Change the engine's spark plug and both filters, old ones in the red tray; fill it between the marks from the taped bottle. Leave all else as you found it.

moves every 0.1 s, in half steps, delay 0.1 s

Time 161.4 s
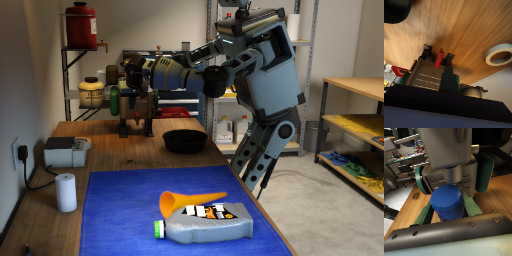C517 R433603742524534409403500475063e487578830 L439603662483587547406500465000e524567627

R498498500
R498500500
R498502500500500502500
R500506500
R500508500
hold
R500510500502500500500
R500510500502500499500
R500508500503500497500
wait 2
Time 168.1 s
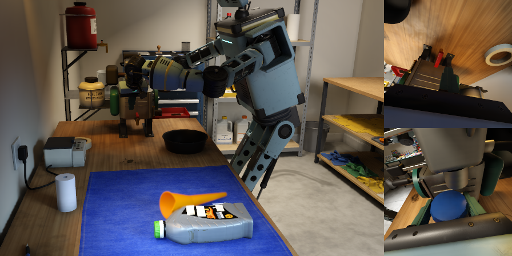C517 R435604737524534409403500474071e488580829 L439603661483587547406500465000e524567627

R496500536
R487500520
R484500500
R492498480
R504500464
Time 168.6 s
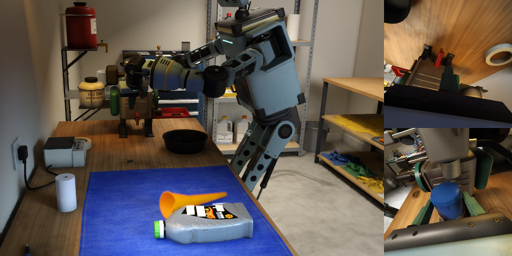C517 R432604743524534409403500474070e487578829 L439603662483587547406500465000e524567627

R506500458
R509500463
R517500481
R520500503
R509500525
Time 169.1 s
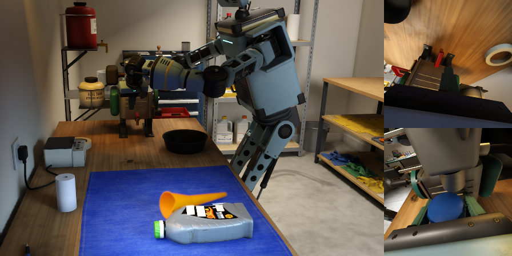C517 R435604735524534409403500474070e487580827 L439603661483587547406500465000e524567627

R500498535
R497498540
R496498536
R487498520
R484498498
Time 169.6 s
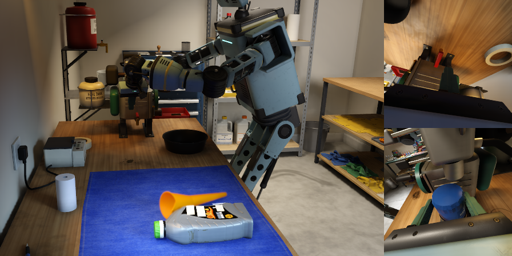C517 R434604743524534409403500475071e488579831 L439603661483587547406500465000e524567627

R492500480
R504502466
R505502460
R509500463
R517500481
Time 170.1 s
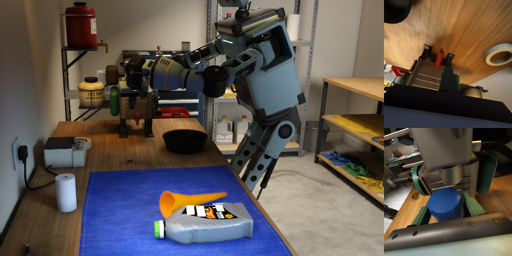C517 R433604738525534409403500474071e487579826 L439603662483587547406500465000e524567627

R518500500
R509502523
R500500535
R496500542
R493500537
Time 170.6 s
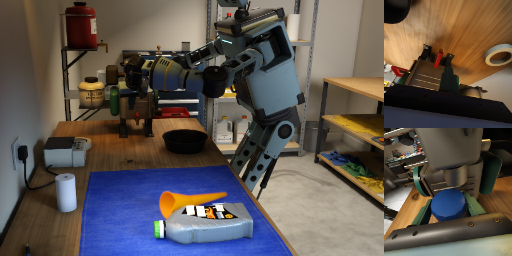C517 R435604739524534409403500474071e488580829 L438603661483587547406501465000e524567627

R487498520
R484498498
R491498477
R504502466
R505500460
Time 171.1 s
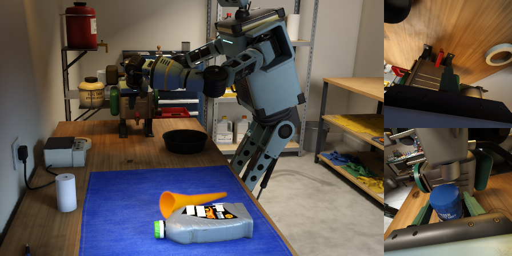C517 R432604742525534409404500474071e487579828 L439603662483587547406500465000e524567627

R509500463
R517500481
R520500501
R509502523
R500500535
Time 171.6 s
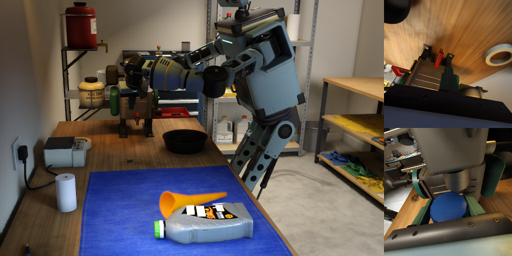C517 R436604736524534409403500475071e488580828 L439603661483587547406500465000e524567627

R496500542
R493500537
R488500518
R484500498
R493498478
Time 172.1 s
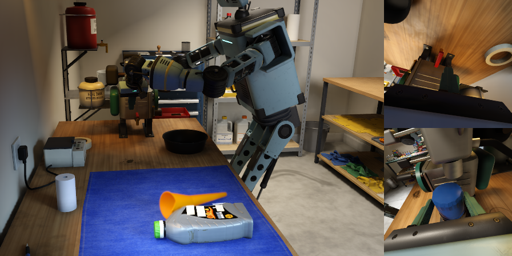C517 R433604744524534409403500474070e488579830 L439603662483587547406500465000e524567627

R504500466
R505500460e495498486
R508500465
R515498481
R520500503
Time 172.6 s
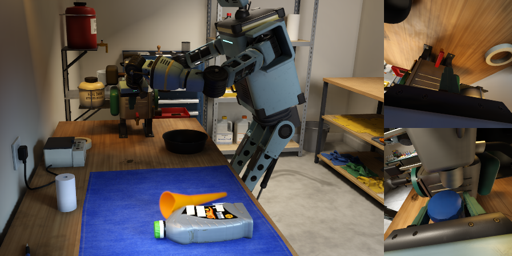C517 R434604736524534409403500474071e486579826 L439603662483587547406500465000e524567627

R509502523
R500500535
R497500540
R495500538
R487500520
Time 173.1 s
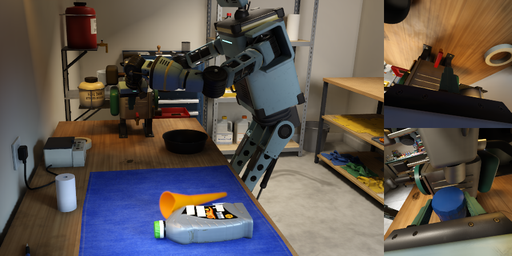C517 R434604741524534409403500475071e488579830 L439603661483587547406500465000e524567627

R484500500
R492500480
R504500466
R505500460
R509500463
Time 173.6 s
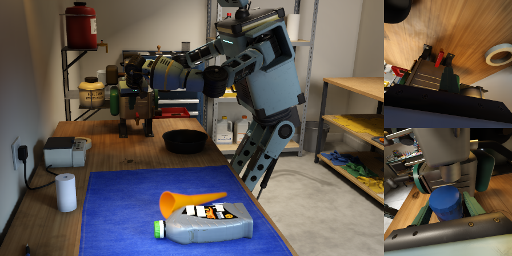C517 R433604740525534409403500474071e487579827 L439603662483587547406500465000e524567627

R517500479
R521500497
R513500505
hold
hold
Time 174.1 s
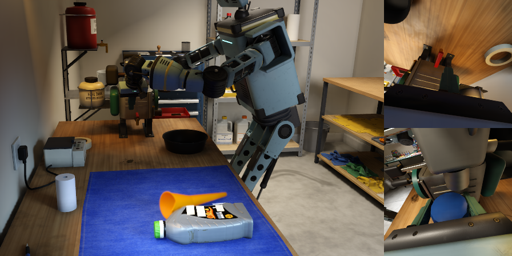C517 R436604736524534409403500475071e488580828 L439603661483587547406500465000e524567627

R502498519
R498498534
R496498544
R497498540
R491498522
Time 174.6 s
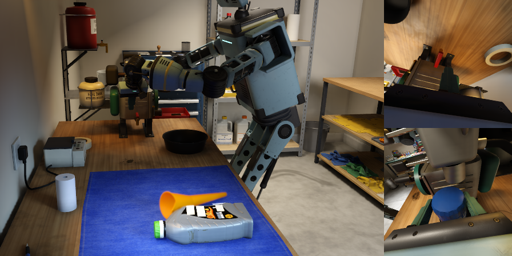C517 R434604741524534409403500475071e488579830 L439603661483587547406500465000e524567627

R483498502
R490498483
R502500467
R505500460
R507500461
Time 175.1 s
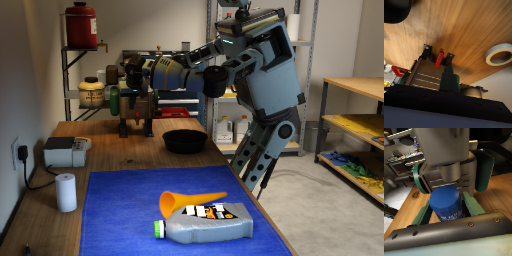C517 R433604741525534409403500474071e487579827 L439603662483587547406500465000e524567627

R516500477
R519500496
R512502519
R500498533
R496498542
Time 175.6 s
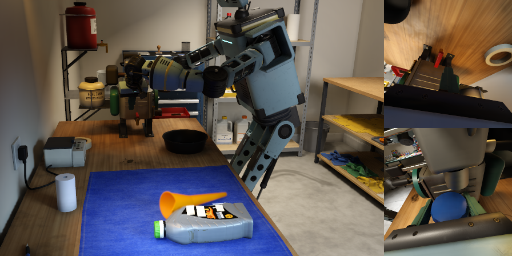C517 R436604737524534409403500475071e488580828 L439603661483587547406500465000e524567627

R495498540
R488500524
R482500508
R489498485
R502500467
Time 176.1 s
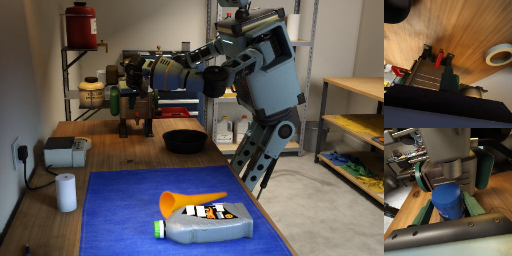C517 R432604744524534409403500474070e487579829 L439603662483587547406500465000e524567627

R506500458
R508500459
R514500475
R520500494
R512502519
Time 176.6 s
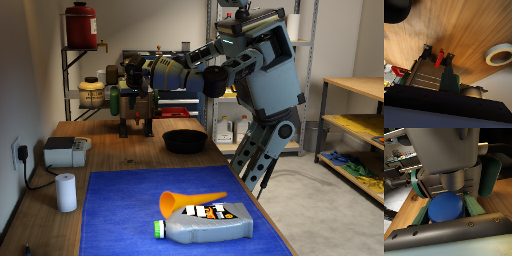C517 R435604736524534409403500474070e487580826 L439603661483587547406500465000e524567627

R500500533
R495500546
R493500548
R486500534
R481500512
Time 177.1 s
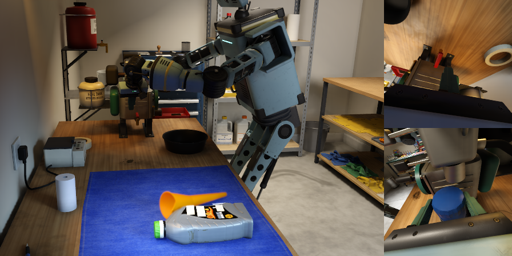C517 R434604742525534409404500474071e488580830 L439603661483587547406500465000e524567627

R487498487
R500498465
R508500459
R510500459e496498489
R517500473
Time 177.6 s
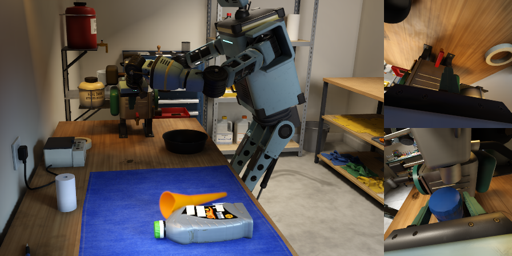C517 R433604739525534409404500474071e487579826 L439603662483587547406500465000e524567627

R520500494
R511504521
R500500535
R495500546
R491500547
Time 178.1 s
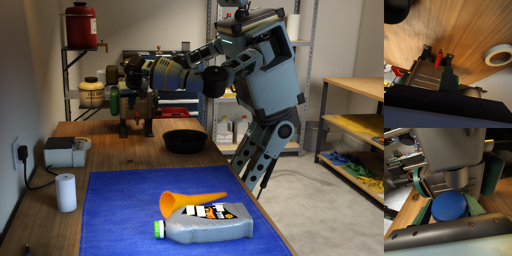C517 R436604737525534409404500473072e488579829 L439603661483587547406501465000e524567627

R483498535
R480498516
R487498485
R501502463
R508500459
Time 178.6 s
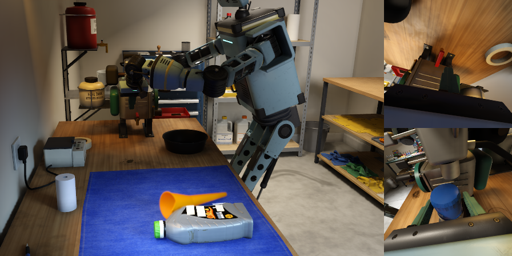C517 R432604743525534409403500474071e487578828 L439603662483587547406500465000e524567628

R509498461
R516500475
R520502494
R512502519
R500498535
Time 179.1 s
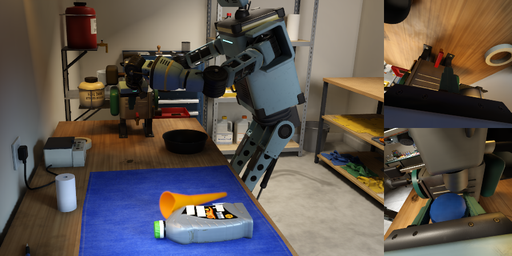C517 R436604736524534409403500474071e487580828 L439603661483587547406500465000e524567627

R495498546
R493500548
R494500527
R492500506500502500478
hold
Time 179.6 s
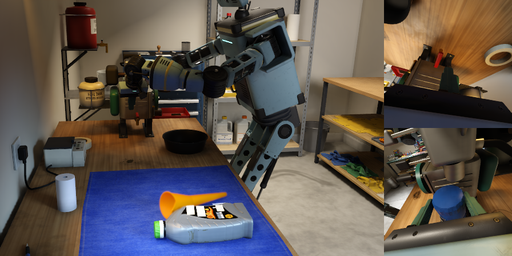C517 R434604742525534409404500473071e488579830 L439603661483587547406500465000e524567627

hold
hold
hold
hold
R502500499500508500500
R500500498500516500500
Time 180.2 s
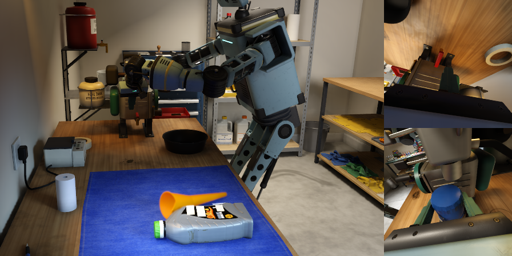C517 R433604742524534409403500474063e488579829 L439603662483587547406500465000e524567627

R500500498500522500500
R499500498500528500500
R502498500500496500500
hold
hold
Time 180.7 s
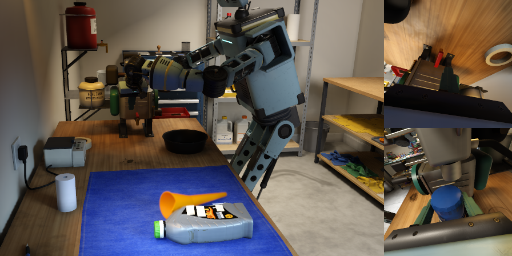C517 R433604741521534408402500478064e489579831 L439603661483587547406500465000e524567627

hold
hold
R503500503500502500500
R503500503500506502500
R503500503500510502500
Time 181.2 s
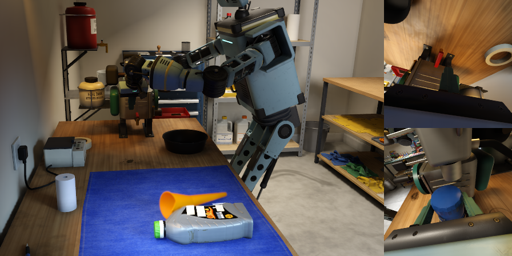C517 R433604741521534409403500477064e488579831 L439603661483587547406500465000e524567627

R501500502500510502500
hold
hold
R503500503 L500522498
L500544498
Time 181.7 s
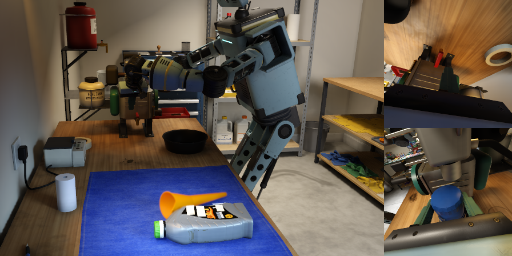C517 R433604741518534408402500481064e489580833 L439604661483587547406500465000e524567627

L500552498
L500544498
L504532501
L510520500
L517508498
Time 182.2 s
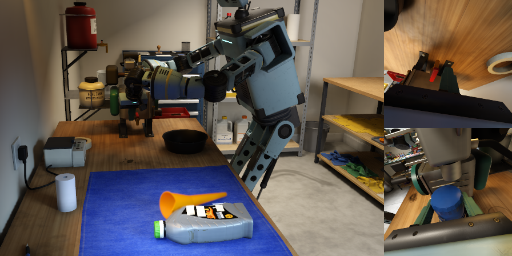C517 R433604741518534408402500481064e489580833 L439615661483587547406501465000e525572629

L525500498
L528498503
L528500505
L537500509
L540500514
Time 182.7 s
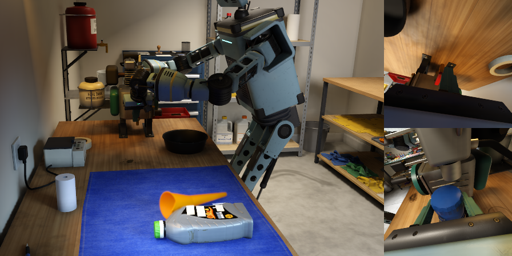C517 R433604741518534408402500481064e490580833 L443616661482587546407499464000e530574626

L539500517
L538500523
L537500527
L533500533
L528500537
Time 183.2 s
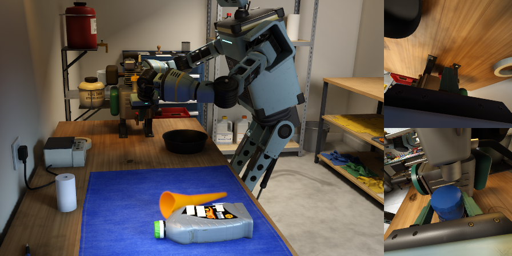C517 R433604741518534408402500481064e490580833 L449616664480587546407498463000e535576622

L527500543
L522500546e497502503
L516498547e492500506
L511498542
hold
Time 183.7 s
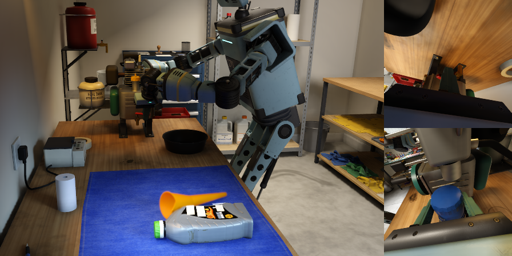C517 R433604741518534408402500481064e490580833 L453616668481588545407499463000e536576621

hold
hold
L503498530
L502498533
L501498537
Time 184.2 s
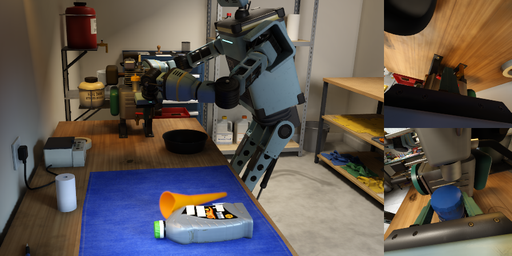C517 R433604741518535408402500481064e490580833 L453616669482588545407499463000e536576622

L499498539
L497496538
L495496538
L495496538
L495494540
